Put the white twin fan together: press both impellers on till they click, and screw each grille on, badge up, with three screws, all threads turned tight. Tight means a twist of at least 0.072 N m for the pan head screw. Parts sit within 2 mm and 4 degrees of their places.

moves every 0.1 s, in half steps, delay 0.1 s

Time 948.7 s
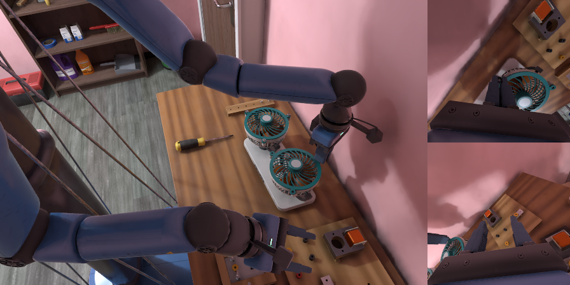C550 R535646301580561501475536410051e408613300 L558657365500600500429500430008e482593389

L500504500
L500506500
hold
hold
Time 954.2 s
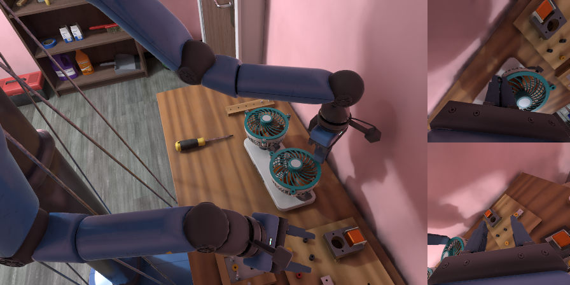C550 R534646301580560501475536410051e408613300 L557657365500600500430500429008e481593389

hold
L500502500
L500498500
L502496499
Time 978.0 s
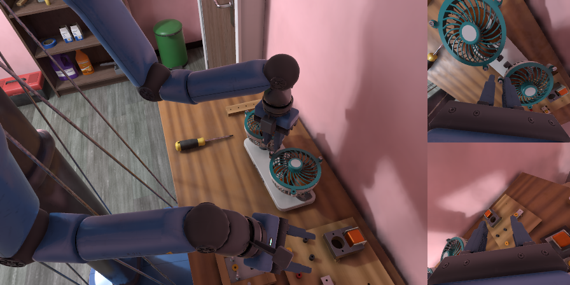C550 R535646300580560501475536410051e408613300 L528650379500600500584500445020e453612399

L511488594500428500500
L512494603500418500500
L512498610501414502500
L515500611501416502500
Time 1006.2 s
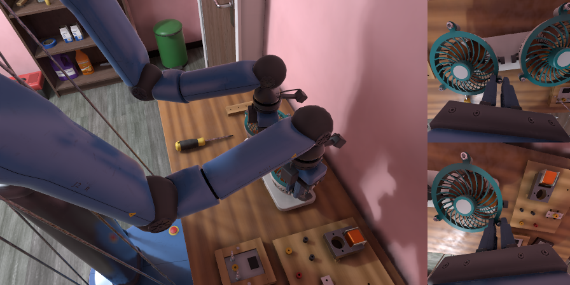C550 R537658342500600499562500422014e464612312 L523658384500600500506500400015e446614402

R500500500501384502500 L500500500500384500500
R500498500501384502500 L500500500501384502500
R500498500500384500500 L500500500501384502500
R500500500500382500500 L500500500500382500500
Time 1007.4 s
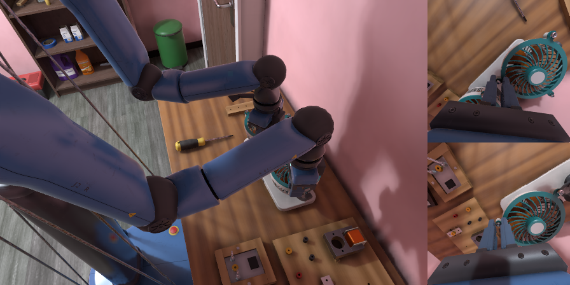C550 R537658342500600500480500598014e464612312 L523658384500600500540500592015e446614402

R498500501500384500500 L499498498500384500500
R500500500500384500500 L499498498498384501500
R500500500500382500500 L500500500498382501500
R500500500500382500500 L500500500500382500500
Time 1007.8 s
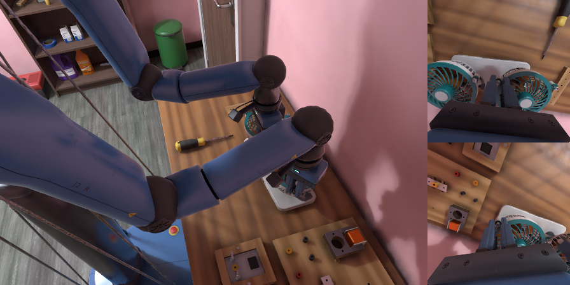C550 R537658342500600500411500546014e464612312 L522658384500600500454500589015e446614402

R500498500500384500500 L500500500500384500500
R500498500500384500500 L500500500500384500500
R500500500500382500500 L500498500500382500500
R500500500500382500500 L500498500500382500500
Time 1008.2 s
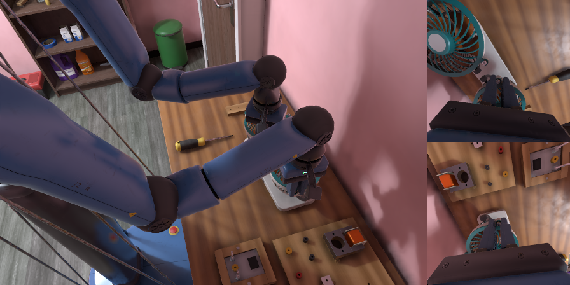C550 R537658342500600500409499459014e464612312 L523658384500600500402500519015e446614402

R498500501500384500500 L500500500500384500500
R498500501500384500486 L500500500500384500485
R499500498500382500500 L500500500500382500500
R499498498500390500500 L498500501500390500500
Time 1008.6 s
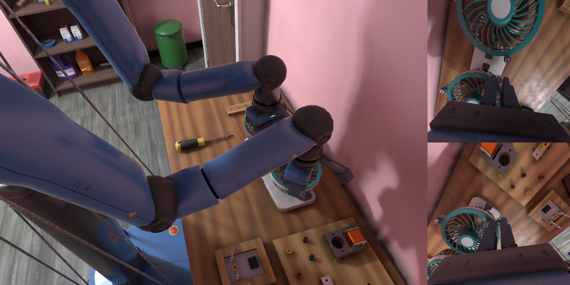C550 R537658342500600500475499403014e464612312 L523658384500600500424500435015e446614401

R500498500500434500500 L498500501500434500500
R500500500500486500500 L500498500500486500500
R501500502500546500500 L500498500500546500500
R500500500500594500500 L500498500500594500500
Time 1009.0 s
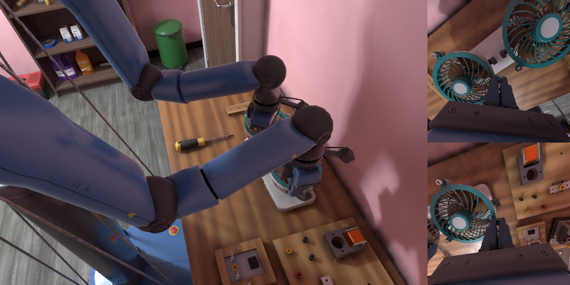C550 R537658342500600499509499400008e464612312 L522658384500600500450500414008e446614402

R500500500502614499500 L500498500500614500500
R500500500502618499500 L500498500500618500500
R500500500500616500500 L500498500500616500500
R500500500500616500500 L499498498500616500500
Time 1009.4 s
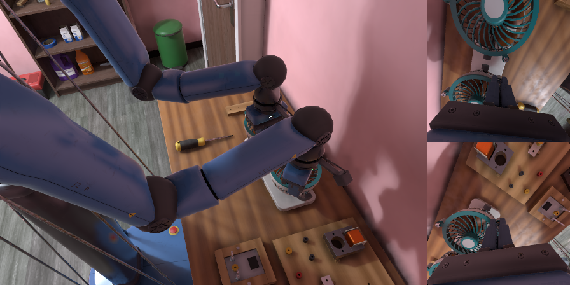C550 R537658342500600500431500428008e464612312 L523658384500600500402500481008e446614402

R500500500500618500500 L497498499500618500500
R500500500500618500500 L497498499500618500500
R500500500500618500500 L497498499500618500500
R500500500500616500500 L497498499500616500500
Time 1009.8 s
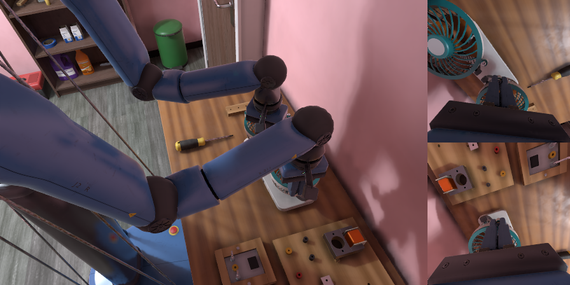C550 R537658342500600500400500509008e464612312 L523658384500600500424500565008e446614401

R500500500499616498500 L496498501500616500500
R500500500500618500500 L496498501500618500500
R500500500500618500500 L496498501501616502500
R498500501500616500500 L497498502501616502500
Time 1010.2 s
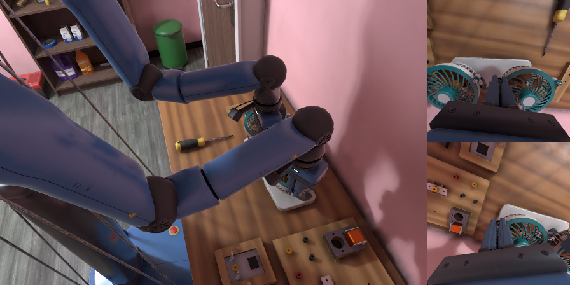C550 R537658342500600500445500584008e464612312 L523658384501600500503500600008e446614401

R498500501500616500500 L497498502501618502500
R498500501500618500500 L497498502500618500500
R498500501500618500500 L497498502500616500500
R498500501500616500500 L498498504502616499500
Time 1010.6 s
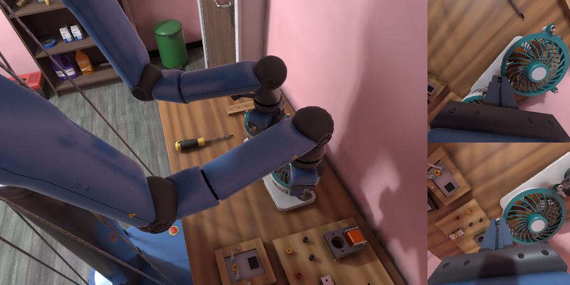C550 R537658342500600500531500595008e464612312 L523658383500600499580500560008e446614401

R498500501500616500500 L498498504502618499500
R498500501500618500500 L498498504502618499500
R500500500500618500500 L498498504502616499500
R500500500498616501500 L499498506502616499500
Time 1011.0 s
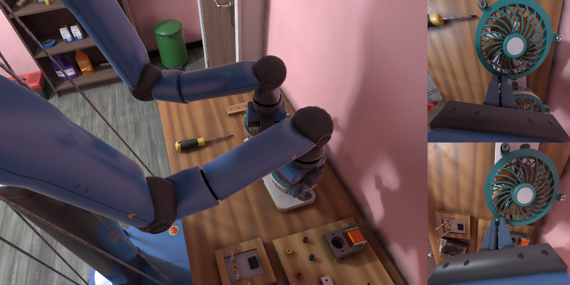C550 R537658342500600500594500535008e464612312 L523658383500600499597500475008e446614401

R500500500498616501500 L501498504502616499500
R500500500500618500500 L501498504502616499500
R501500502500618500500 L501498504502618499500
R501500502500610500510 L502498503500610500510
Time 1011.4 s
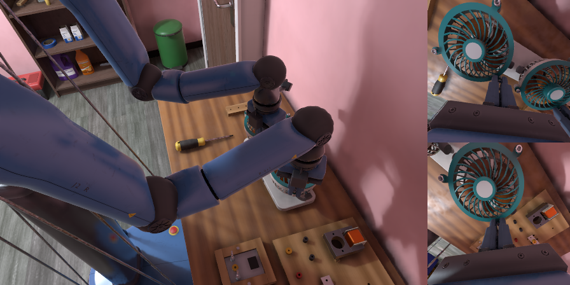C550 R537658342500600500586500449008e464612312 L522658384500600500541500409008e446614402

R500500500499568498506 L501498502500566500506
L501498502500522500500
R500500500500502500500
hold
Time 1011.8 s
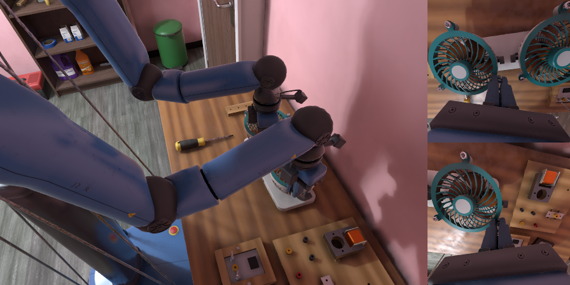C550 R537658342500600500558500419013e464612312 L522658384500600500500500400013e446614402

L500500500
hold
hold
R500500500500450500500 L500500500500450500500
R500500500500400500500 L500500500502400499500
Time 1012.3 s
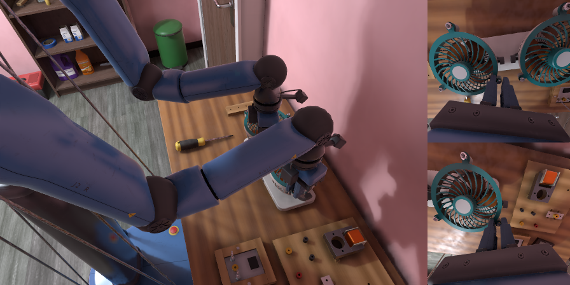C550 R537658342500600500570500429014e464612312 L523658384500600500516500401014e446614402

R500500500500384500500 L498500501500384500500
R498500501500384500500 L498500501500384500500
R498498501500384500500 L498500501500384500500
R500498500500384500500 L499500498500384500500
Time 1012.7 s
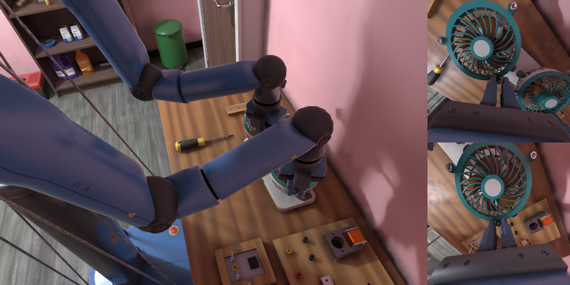C550 R537658342500600500600500509014e464612312 L523658384500600500587500450014e446614402

R500500500500382500500 L500500500500382500500
R500500500500382500500 L500500500500382500500
R500500500500384500500 L500498500500382500500
R500500500500384500500 L500498500500384500500
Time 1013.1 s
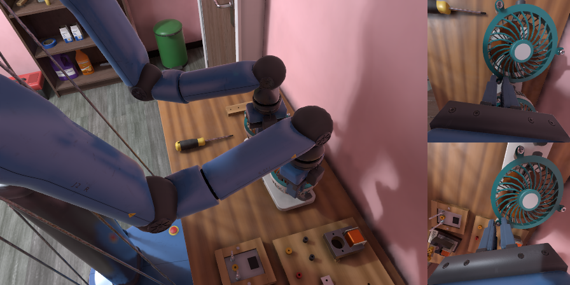C550 R537658342500600500555500584014e464612312 L523658384500600500593499537014e446614402

R500500500500382500500 L500500500498384501500
R498500501500382500500 L500500500498382501500
R500500500500384500500 L498500501501382502500
R500500500498384501500 L500500500500384500500
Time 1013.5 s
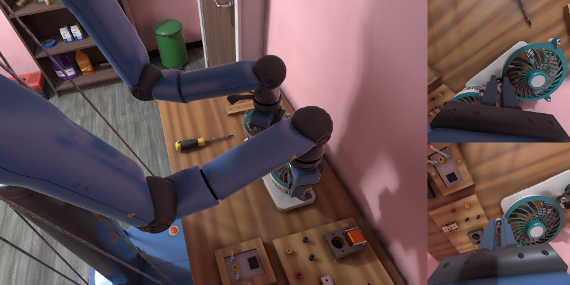C550 R537658342500600500469500595014e464612312 L523658384500600500529500596014e446614402

R499500498498382501500 L499500498500384500500
R497500499500382500500 L500500500500384500500
R498500501500382500500 L500500500500382500500
R500500500500384500500 L498500501500382500500
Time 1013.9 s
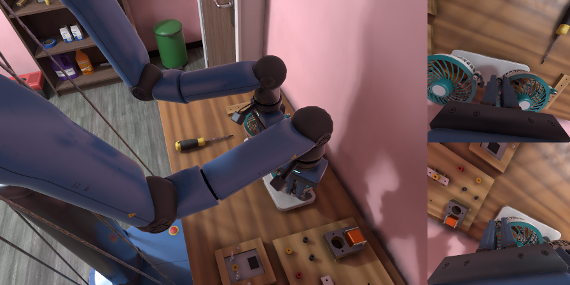C550 R537658342500600500406500535014e464612312 L523658384500600500444500583014e446614401

R500498500500384500500 L498500501500384500500
R500498500500384500500 L500500500500384500500
R500500500500382500500 L500500500500382500500
R500500500500382500500 L499498498500382500500
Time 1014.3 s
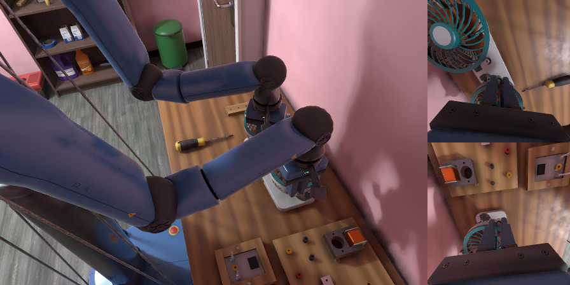C550 R537658342500600500414500449014e464612312 L523658384500600500400500508014e446614401

R498500501500382500500 L499498498500384500500
R498500501500384500486 L500498500499384498486
R500500500500384500500 L500500500499382498500
R500500500500392500500 L500500500500390500500
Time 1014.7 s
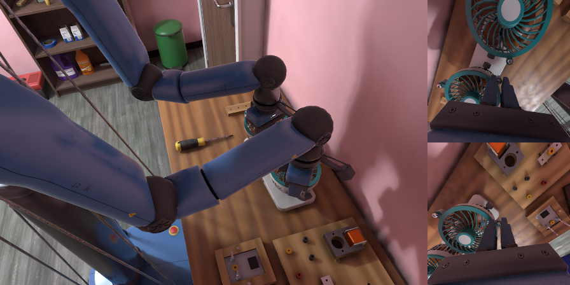C550 R537658342500600500486500401011e464612312 L523658384500600500432500427014e446614402

R500498500500432500500 L500500500500432500500
R500498500500484500500 L500500500500486500500
R500498500500546500500 L500500500500546500500
R500498500500594500500 L500500500500594500500
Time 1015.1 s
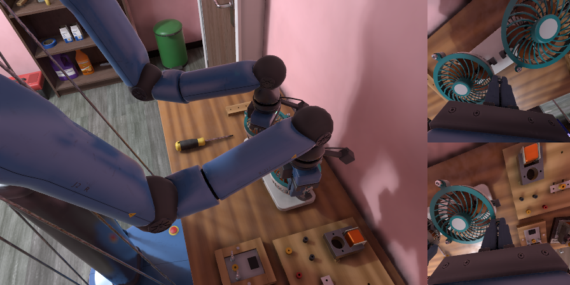C550 R537658342500600500500500400008e464612312 L523658384500600500443500418007e446614401

R500498500500614500500 L500500500500614500500
R500498500500618500500 L500500500500618500500
R500498500500618500500 L500500500500618500500
R500498500500616500500 L498500501500616500500
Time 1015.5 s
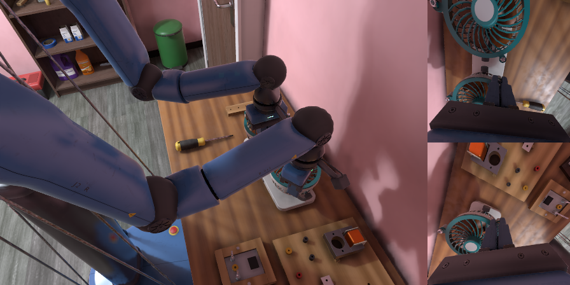C550 R537658342500600501423500436008e464612312 L523658384500600500400500493007e446614401

R500498500497616499500 L498500501500616500500
R500498500497618499500 L498500501500618500500
R500498500500618500500 L498500501500618500500
R500498500500616500500 L498500501500616500500
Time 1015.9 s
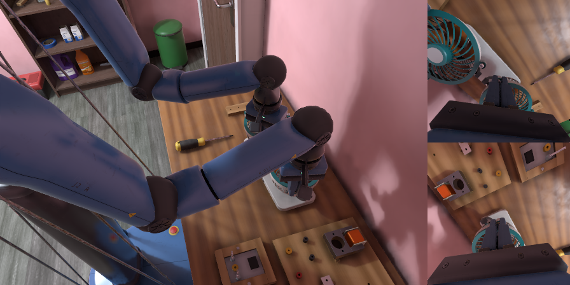C550 R537658342500600500402500521008e464612312 L523658384500600500432500573007e446614402

R500498500500616500500 L498500501500616500500
R500498500500618500500 L498500501500616500500
R500498500500618500500 L498500501500618500500
R500498500497618499500 L498500501500618500500
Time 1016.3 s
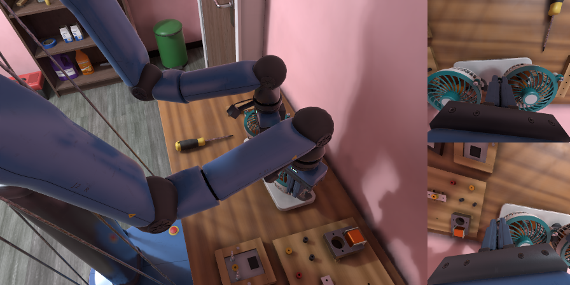C550 R537658342500600501454499589008e464612312 L523658384500600500514500599007e446614402

R500498500497618499500 L498500501500618500500
R500500500500618500500 L498500501502616499500
R500500500500616500500 L498500501502616499500
R500500500500616500500 L498500501500618500500
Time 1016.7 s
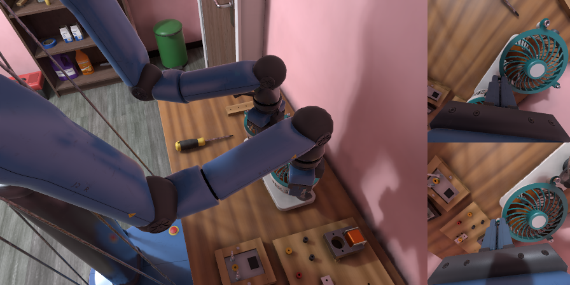C550 R537658342500600500541500591007e464612312 L523658384500600500586500551007e446614402

R500500500500618500500 L498500501500618500500
R500500500500616500500 L498500501500614500500
R500500500500596500500 L499500498500596500500
R500500500500574500500 L499500498500574500500
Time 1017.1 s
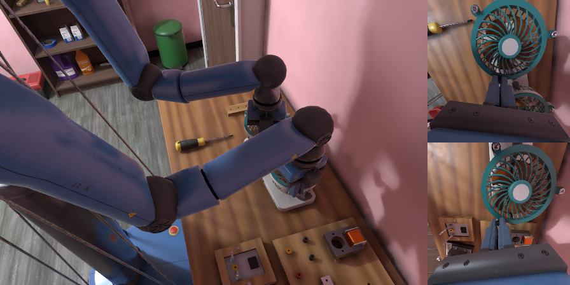C550 R537658342500600500595500532007e464612312 L523658384500600500596500472007e446614402

R500500500500554500500 L497500499500554500500
R501500502500538500500 L498500501500538500500
R501500502499526498500 L498500501500526500500
R501500502499516498500 L498500501501516502500
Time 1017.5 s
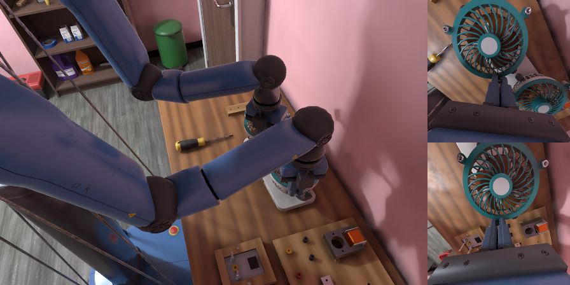C550 R537658342500600500600500501007e464612312 L523658384501600500582499443007e446614402

L498500501501508502500
hold
hold
R501500502500500500510 L498500501500500500510
R501500502500500500507 L498500501500500500507
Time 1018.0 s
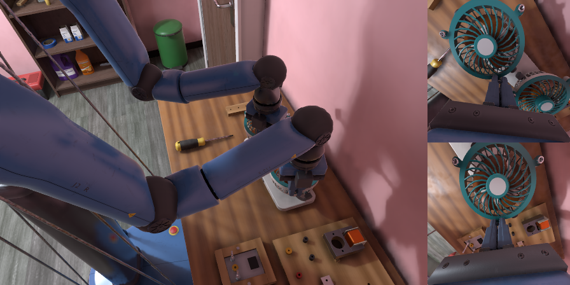C550 R537658342500600500600500497007e464612312 L523658384500600500580500440008e446614402

hold
hold
hold
hold
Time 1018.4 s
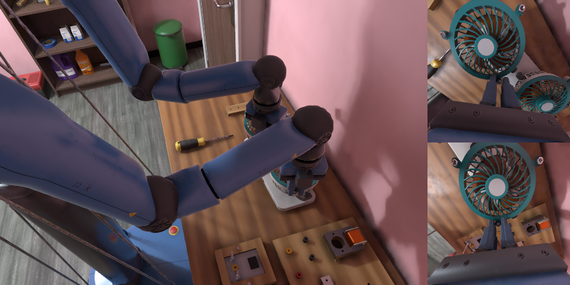C550 R537658342500600500600500497014e464612312 L523658384500600500580500440015e446614402

L500498500500498500500
R499498498500498500500 L500498500500496500500
R499496498500490500500 L503494501500488500500
R500492500500478500500 L504486502500478500500
R500486500500462500500 L504478507500462500500
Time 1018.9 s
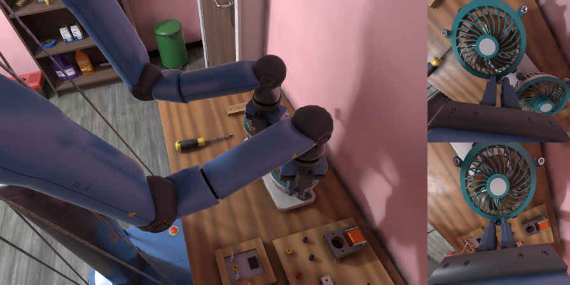C550 R537658342500600500600500503014e464612312 L523657384500600500584500446015e446614401

R500480500500444500500 L510474510500444500500
R501476502500426500500 L512470514500426500500
R502472503500412500500 L513472515500412500500
R506474508501404502500 L514478517500404500500
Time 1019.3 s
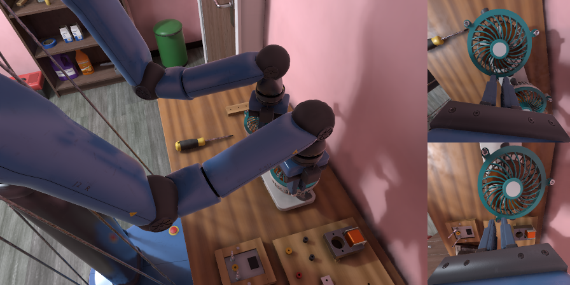C550 R537653342500600500587500549014e465611312 L525651387500600500600500490015e449613402

R510480510501400502500 L516486516500400500500
R513486515500398500500 L517492518500396500500
R516492520500398500500 L515498519500396500500
R521496524500398500500 L514500517500398500500
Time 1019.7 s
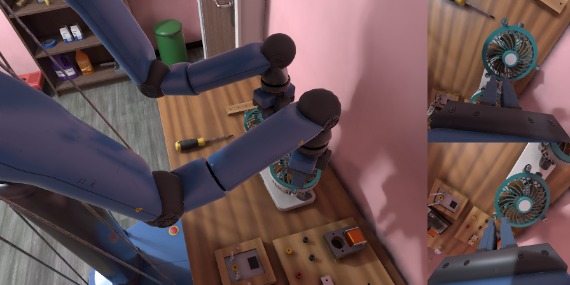C550 R539649345500600500529500596014e469609315 L528649390500600500578500563015e453612402

R522498526500398500500 L514500517500398500500
R522498526500398500500 L517498518500398500500
R522498526500398500500 L517498518500396500500
R522500526500398500500 L514500517500396500500
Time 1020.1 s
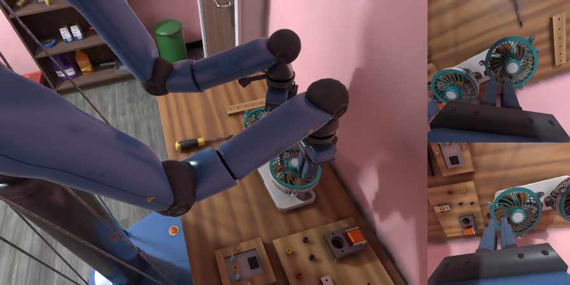C550 R544649351500600500453500588014e474606318 L532649394500600500510500599015e456611403

R522500526500398500500 L514500517500396500500
R522500526500398500500 L516500516500398500500
R522502526502398499500 L516500516500398500500
R522506526502398499500 L515498519500396500500
